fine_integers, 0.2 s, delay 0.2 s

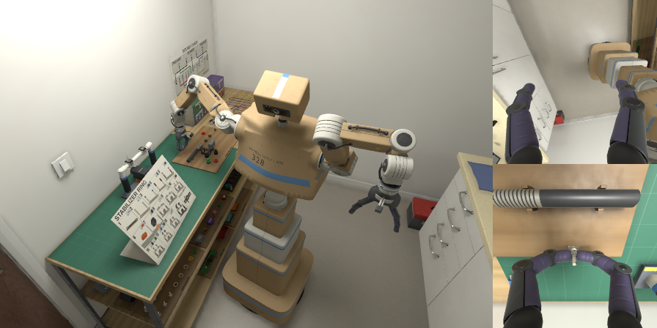R -54 -684 44, 0 0 -100, 99 16 0, 6, tips 0 -13 130, 0 10 130. L 222 454 385, 0 0 -100, 0 -100 0, 126, tips 0 75 146, 0 -74 147. Base. Camera 990 410 1164, -65 -39 -65, -52 85 1
-5397,-68373,4447,-20332,-23945,-12,591,0,-1279,12952,0,972,13045,22206,45378,38452,-31405,2,18,12610,0,7454,14603,0,-7407,14654,0,0,0

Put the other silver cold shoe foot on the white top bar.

2547,-68857,12188,-20221,-24026,-14,0,0,-481,12533,0,-352,12292,22272,45403,38435,-31403,2,9,12610,0,7454,14603,0,-7407,14654,0,13,-4
